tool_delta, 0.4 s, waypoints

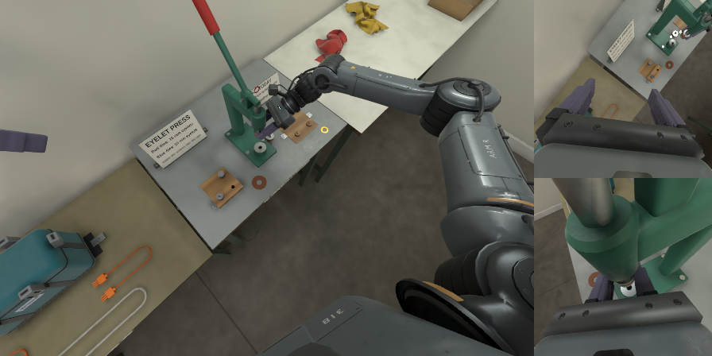R -28 588 402, -74 59 -32, -40 0 92, 35. L -416 279 184, 13 90 40, 95 -1 -30, 94. Base. Camera 750, 0 93 36, 100 0 0

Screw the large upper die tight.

R501499501525500481465 L499501500500500500500 B500499500
